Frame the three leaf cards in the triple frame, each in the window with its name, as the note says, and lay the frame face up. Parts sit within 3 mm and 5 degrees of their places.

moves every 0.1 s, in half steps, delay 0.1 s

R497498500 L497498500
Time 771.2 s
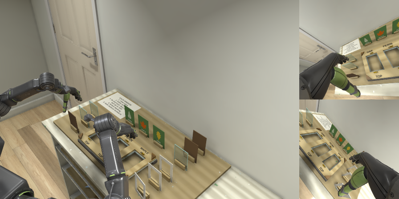C534 R468709470500600499550501587096t515488623i521606624m504606625r487607622l472604602e470705389 L398710546499600500451500413096t515512623i521394624m504394625r487393622l472396602e314693523

hold
Li501500500r500511501l500502501
Li502500500m501500500r500542494l502524507
Lm502500500r502564467l506554496
R496496498 Li502500500r503553448l507562468
Lr502525452l504540454
Ll502514464
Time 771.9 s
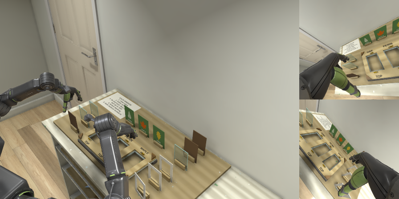C534 R468709470500600499550501587096t515488623i521606624m504606625r487607622l472604602e470705389 L398710546499600500451500413096t515512623i523395624m506394625r490460582l478458588e314693523

hold
Lr500500498l501500497
Lr500500499l501500498
Ri501500500r500489501l500498501 Ll501500498
Ri502500500m501500500r500458494l502476507
Rm502500500r502436467l506446496 Ll500500498
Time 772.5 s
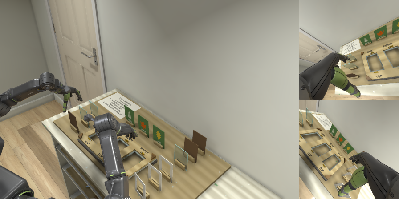C534 R468709470500600499550501587096t515488623i522605624m504606625r487601622l472603603e470705389 L398710546499600500451500413096t515512623i524395624m506394625r490460566l479462562e314693523

Rm502500500r503447447l507438468
Ri501500500r502475452l504460454
Ll500499499
Rl501500485
Rr500500498l501500497
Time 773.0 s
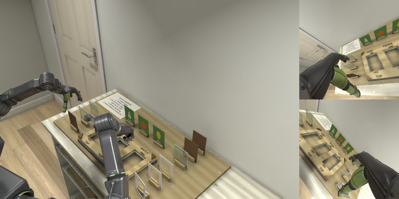C534 R468709470500600499550501587096t515488623i524605624m506606625r490540568l478539564e470705389 L398710546499600500451500413096t515512623i524395624m506394625r490460566l478461560e314693523

R497494500r500500499l501500498 L496494498
R497484500e500486500 L496484498e500486500
R496470498l500500498e500472500 L497470500e500472500
R496458498l500500498e500462500 L497458500e502462499
R497450500e500458503 L496452498e503458498
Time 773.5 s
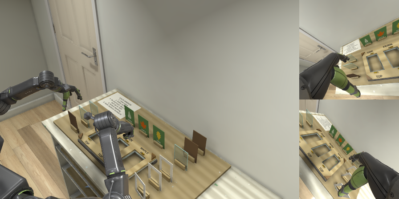C534 R468704470500600499550501587096t515488623i524605624m506606625r490540566l479539561e470699390 L398705546499600500451500413096t515512623i524395624m506394625r490460566l478461560e314687523

R497450500e499456506 L496450498e503456498
R497456500e501460502 L497456500e503460500
R497456500e500458500 L497456500e503458500
R497456500e500458500 L499458498e502458499
R496456498e500460500 L496458498e502460499
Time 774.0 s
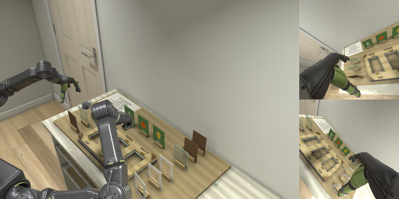C534 R468692470500600499550501587096t515488623i524605624m506606625r490540566l478539560e470687390 L398693546499600500451500413096t515512623i524395624m506394625r490460566l478461560e315675522

R496460498e500462500 L496460498e501464502
R496458498e500462500 L496458498e501462502
R497454500e501458502 L497456500e502458499
R497456500e500460500 L497456500e502458499
R496458498e500460500 L496458498e502460499
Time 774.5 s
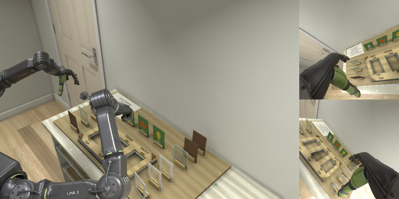C534 R468680470500600499550501587096t515488623i524605624m506606625r490540566l478539560e470676390 L398681546499600500451500413096t515512623i524395624m506394625r490460566l478461560e315664522

R496462498e500464500 L496462498e501464502
R496466498e502464499 L496466498e500466503
R497474500e502468496 L497474500e498470504
R497486500
hold
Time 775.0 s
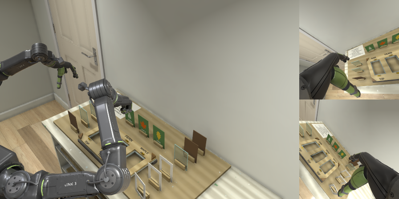C534 R468672470500600499550501587096t515488623i524605624m506606625r490540566l478539560e470667389 L398673546499600501451500413096t515512623i524395624m506394625r490460566l478461560e314656523

L496498498
hold
hold
hold
B504499495
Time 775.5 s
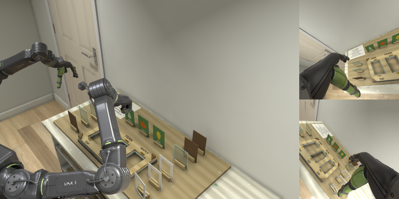C534 R468672470500600499550501587096t515488623i524605624m506606625r490540566l478539560e470668389 L398673546499600500451500413096t515512623i524395624m506394625r490460566l478461560e314656523

B513497483
B525494469
B535492457
B543490448
B546489443
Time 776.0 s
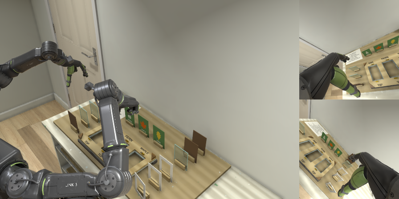C534 R480671465500600500559500581096t515488623i524605624m506606625r490540566l478539560e476668384 L419672548500600501442500419096t515512623i524395624m506394625r490460566l478461560e339656536

B546488443
B541489448
B534491456
B526494467
B514497482
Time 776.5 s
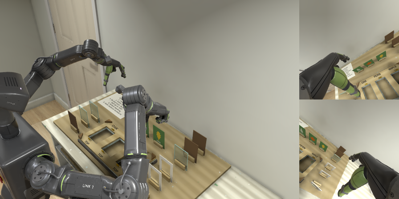C534 R506672453499600500574501568096t515488623i524605624m506606625r490540566l478539560e483668374 L462673546499600501427500431096t515512623i524395624m506394625r490460566l478461560e376656550

L487496503
hold
hold
hold
R507502502
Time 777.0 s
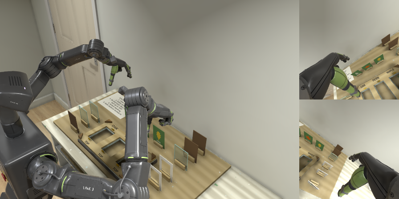C534 R506671451500600500575500566096t515488623i524605624m506606625r490540566l478539560e484668374 L463672545500600501426500433096t515512623i524395624m506394625r490460566l478461560e378656550

hold
hold
hold
hold
hold
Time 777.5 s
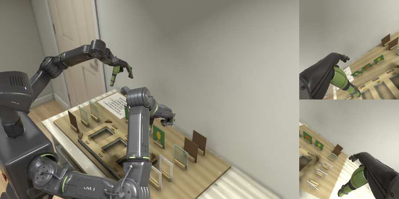C534 R507672451499600499575501566096t515488623i524605624m506606625r490540566l478539560e484668374 L465673546499600501426500433096t515512623i524395624m506394625r490460566l478461560e378656550

R490494516507498505500t500510501i500486501m500489500 L503502488489502493500t500490501i500514501m500511500
R482490535517498512500t500512501i500485501m500488500 L511508476477504487500t500488501i500515501m500512500
R471486554528498519500t500513501i500487500m500488500 L517512464466504483500t500487501i500513500m500512500
R462480568534498527500t500512500i500489500m500488500 L522512450454504477500t500488500i500511500m500512500
R453468583543496538500t500513500i500488500m500488500 L525504437439502474500t500487500i500512500m500512500
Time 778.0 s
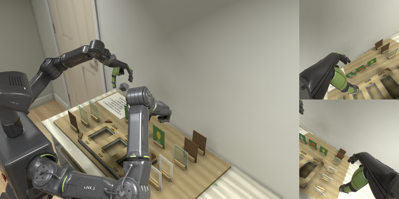C534 R503670461488598515574499567076t515501624i524590625m506594625r490540566l478539560e485668377 L468675538509598481424495435077t515499624i524410625m506406625r490460566l478461560e378662553

R445458592549496546500t500512500i500488500m500488500 L522494431428500473500t500488500i500512500m500512500
R441446590552498556500t500512500i500489500m500488500 L519480434422498472500t500488500i500511500m500512500
R443436583551500562500t500511500i500495500m500488500e509508521 L513468442422496475500t500489500i500505500m500511500
R450426572549500566500i500495500m500495500 L504456453420494479500i500505500m500505500
R456422560546500568500t500502500m500496500 L497448464421494483500t500498500m500504500
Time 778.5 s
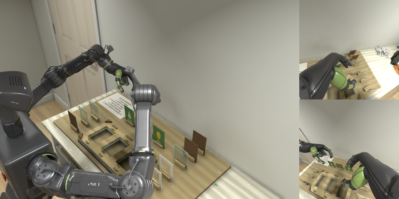C534 R487655486446565553572504569041t515518624i524575626m506575625r490540566l478539560e488670384 L475670519531558424421471446042t515482624i524425626m506425625r490460566l478461560e377679557

R466418550543500571500t500499500i500499500 L493442478420494486500t500501500i500501500m500501500
R478414540539500571500t500504499i500497499m500495499r500500499l501500499 L490438490419494488500t500496499i500504499m500505499r500500499l501500499
R492414532535498574500t500499500i500499500m500499500 L488436507417492492500t500501500i500501500m501500500
R501418524534496575500t500505499i500497499m500498499 L483436521418494493500t500495499i500503499m500503499
R515422516531496575500t500500501i500501500m500501500 L479438535419494495500t500500501i500498500m500499500
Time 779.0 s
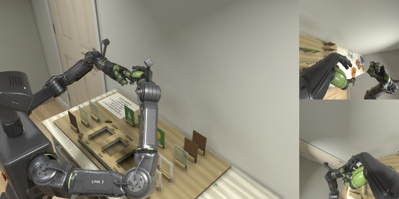C534 R481630499424496565562524574035t515521624i524571625m506571625r490540566l479539559e491675391 L474650515540486409420447473036t515479624i524429625m506428625r490460566l479461559e374694559

R527426512529496576500i500501500e506512523 L477440546418494496500r500500501l500500501
R539432507528496577500 L476446557418496499500
R547442501527494576500t500499500 L475454565419498500500t500501500
R559452497525492577500 L474462577419498500500
R569462497525492577500 L472472584419498500500
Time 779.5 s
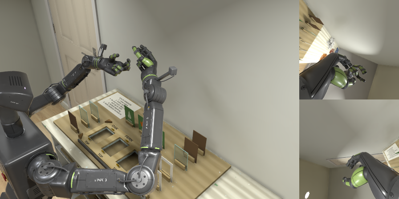C534 R493609500450430551534539586036t515521625i524572625m506572625r490540566l479539559e492680397 L469634532543427448420442514036t515479625i524428625m506428625r490460566l479461560e369706559

R578472495525492577500 L471484592418498499500
R581484492525492577500 L469494596419498500500
R585500492522492577500 L468504599419500500500
R589510491523492578500 L466514598416500500500
R592524491525492577500 L466530598416500500500
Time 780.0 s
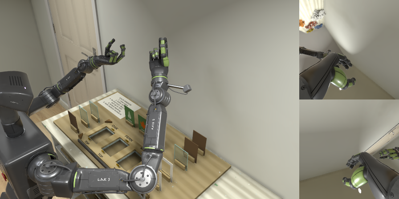C534 R519604498511405530499530595036t515521625i524572625m506572625r490540566l479539559e493685402 L462632562544412516419468550037t515479625i524428625m506428625r490460566l479461560e355707563

R591538492524492575500 L464538597418500499500
R589554493524494575500 L465552594418500499500
R586564493525496577500 L463564588420498499500
R583580496525496577500 L460576582418496499500
R574588497525496574500 L460582575418496499500
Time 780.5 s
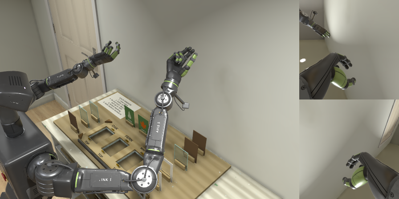C534 R547619496573433512482498598036t515521625i524572625m506572625r490540566l479539559e493693407 L452648590544448574419513557037t515479625i524428625m506428625r490460566l479461560e337699566

R564596498525498574500 L458590563419496498500
R554600498524500573500 L457598552419494498500
R544606498522502569500 L454602539420492499500e461494495
R536612497522504569500 L451604528423490499500e462494494
R524614499522506567500 L448604515423488499500e464496493
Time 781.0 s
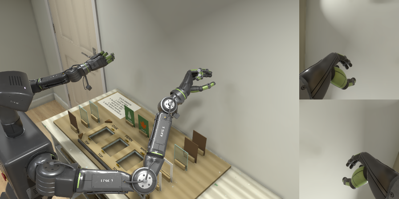C534 R564650495600494504494466594036t515521625i524572625m506572625r490540566l479539559e491701413 L440677606538515591417548527037t515479625i524428625m506428625r490460566l479461560e325698564

R517618499520506568500 L448610505422486501500e464496493
R506618501519508566500 L445604492426484503500
R497618500518510565500 L442602482427482504500
R486618498516510566500 L438598470427480507500
R478618497515512567500 L435596460428478509500
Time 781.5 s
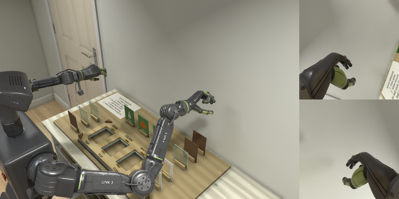C534 R566686496584554502527455585036t515521625i524572625m506572625r490540566l479539559e489710418 L424710605524574563416548476037t515479625i524428625m506428625r490460566l479461560e314697562

R468614498511514565500 L434586448432476510500
R458614498511516565500 L431580442434476514500
R449608497508518565500 L438562444446480515500
R442604495506518566500 L445548449456482515500
R444584493503516556500 L459530461466486512500
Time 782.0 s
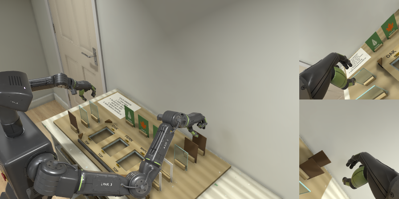C534 R553720496536593501562476574036t515521625i524572625m506572625r490540566l479539559e485718422 L406732589506599514422513439037t515479625i524428625m506428625r490460566l479461560e306695558

R449568494502512547500 L471520469476490509500
R459548494500510536500 L484508482
R471532495500508526500 L495500494497498502500
R483514495500504513500
hold
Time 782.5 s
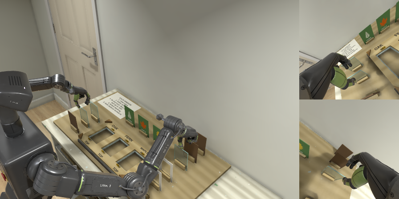C534 R541735495500600500574500567036t515521625i524572625m506572625r490540566l479539559e482722424 L400737584500600499426500433037t515479625i524428625m506428625r490460566l479461560e304694558

hold
R500498497
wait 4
R499496496 L499496496
hold
R499496496
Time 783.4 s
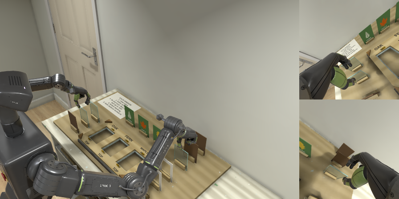C534 R541735494500600500574500567036t515521625i524572625m506572625r490540566l479539559e483722424 L400736583500600500426500433037t515479625i524428625m506428625r490460566l479461560e304694558

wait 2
R500506497t500506499i500496500m500496500
R500514497502500499500t500506499
R502526496t500505500i500496500m500496500
R502534496502500496500t500503500i500496500m500496500
R500534497t500502500i500496500m500496500
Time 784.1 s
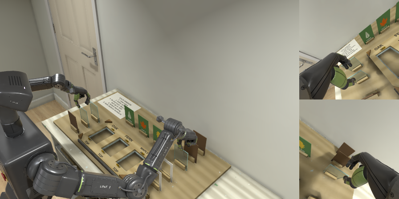C534 R541740494501600501574499567027t515526624i524568625m506568625r490540566l479539559e481725422 L400736583500600500426500433037t515479625i524428625m506428625r490460566l479461560e304694558

R500526497t500504500i500496500m500496500
R502518499i500496500m500496500
R499512498t500503500i500496500m500496500
R499506498t500503500i500496500m500496500
Rt500504500i500496500m500496500
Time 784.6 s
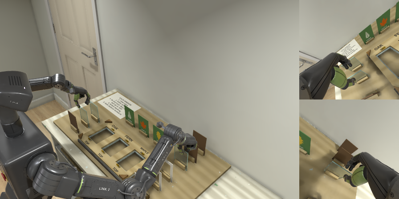C534 R541746494502600501574498567016t515530624i524562625m506561625r490540566l479539559e480727421 L400736583500600500426500433037t515479625i524428625m506428625r490460566l479461560e304694558

Ri500496500m500496500
Rt500504500i500496500m500496500
Rt500504500i500496500m500496500
Rt500504500i500495500m500496500
Rt500504500i500495500m500496500
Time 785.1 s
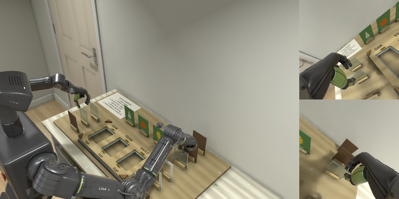C534 R541746494502600501574498567005t515536624i524556625m506556625r490540566l479539559e480727421 L400736583500600500426500433037t515479625i524428625m506428625r490460566l479461560e304694558

Rt500504500i500495500m500495500
Rt500501500i500498500m500499500
Rt500504498i499498499m500499499
Rt501509497i499497498m500498498r500501498l500500498
Rt501512496i499496498m500496498r500500497
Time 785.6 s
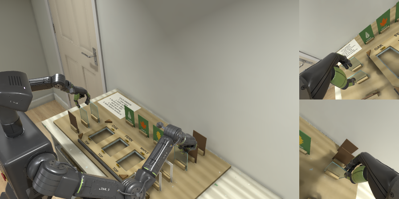C534 R541746494502600501574498567000t515538624i524552626m506553625r490540566l479539559e480727421 L400736583500600500426500433037t515479625i524428625m506428625r490460566l479461560e304694558

Rm500496498l501500497
Ri498494498m500495498r500500497
Rr500500497l501501497
hold
Rr500500497l500500498
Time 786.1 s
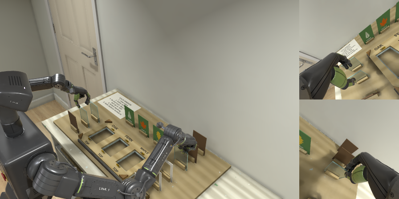C534 R541746494502600501574498567000t516539624i523552625m507552625r490540560l479540554e480727421 L400736583500600500426500433037t515479625i524428625m506428625r490460566l479461560e304694558

Rl500500498
hold
R498496497r500501498l500501498
R498486497
R500474497
R500456497r500501499l500501499
R496440495
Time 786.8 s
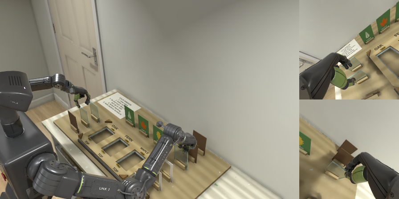C534 R541743494502600501574498567000t516539624i523552625m507552625r490541557l478541552e481725422 L400736583500600500426500433037t515479625i524428625m506428625r490460566l479461560e304694558

R486422496503500498500
R473410495506500495500i499495498r499501499
R449416494513500490500
R425432493519502485500
R403464490522502480500
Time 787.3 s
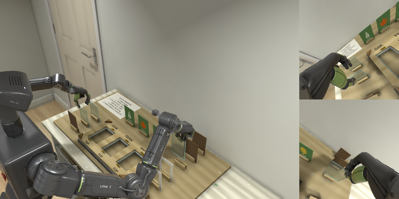C534 R533722494509599508574488566000t516539624i523553625m507552625r490542556l478541551e482724420 L400736584500600499426500433037t515479625i524428625m506428625r490460566l479461560e304694558

R392492489525502477500
R389510488527502476500
R389520491528502478500
R391528494527502479500
R393534493525502477500
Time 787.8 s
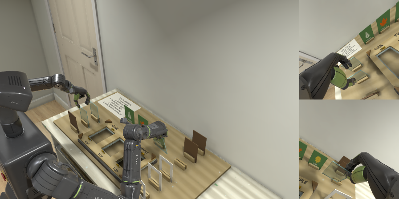C534 R505721493530590532569456558000t516539624i523553625m507552625r489542556l478541551e468744407 L400736583500600499426500433037t515479625i524428625m506428625r490460566l479461560e305694558

R394538492525502477500
R397540492527502479500
R403542493524502479500
R413544492524502479500
R437546491522502480500
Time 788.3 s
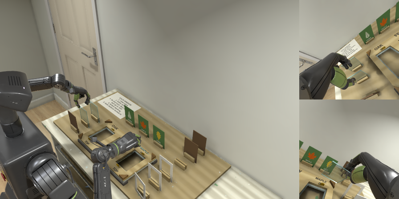C534 R477732492548572551558431543000t516539624i523553625m507552625r489542556l478541551e440761393 L400736583500600499426500433037t515479625i524428625m506428625r490460566l479461560e305694558

R467544493518500484500
R486536496511500489500
R496526498508500494500
R500512497505500496500
hold
